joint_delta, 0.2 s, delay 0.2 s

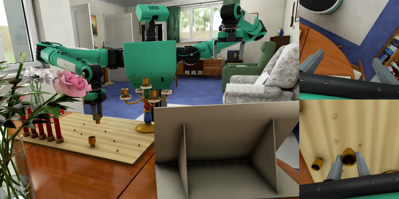R joints 105 48 -112 114 94 -75 -11, 527 -218 106, 1 0 -100, -96 27 -1, 29. L joints 11 108 17 126 122 -101 41, 352 406 344, 0 0 -100, 0 100 0, 110. Torso joints 474. Base. Camera 1427 134 427, -96 -11 -26, -10 99 -5

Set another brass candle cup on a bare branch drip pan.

R552486548581562453303488 L500500500500499500500500 B500500500
